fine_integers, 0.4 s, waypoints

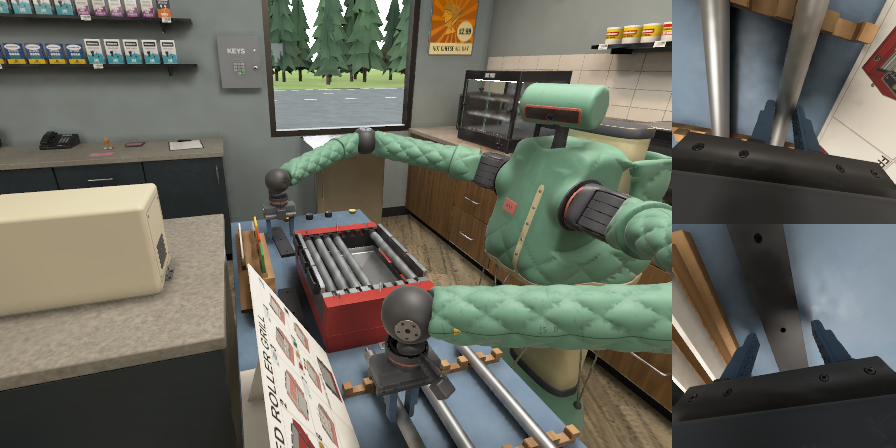R 891 -349 33, 0 0 -100, -100 -7 0, 70. L 799 483 51, 0 0 -100, 100 0 0, 24. Base. Camera 1038 898 613, -26 -88 -40, -96 28 0
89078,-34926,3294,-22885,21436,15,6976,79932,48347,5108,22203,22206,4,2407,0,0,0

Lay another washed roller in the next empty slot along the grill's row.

89023,-34951,3360,-22879,21432,16,6976,79290,45792,14545,20219,24358,-392,7,0,1,2
